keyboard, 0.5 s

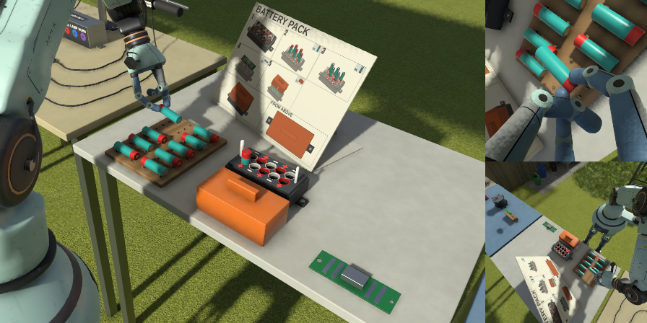R -162 572 979, 39 85 -37, -70 53 49, 22, tips 0 28 102, 14 4 145, -14 3 144. Base. Camera 662, 4 60 80, 100 -6 0

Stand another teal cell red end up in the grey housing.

> d71 r45 s88 i1 e6 j36 x15
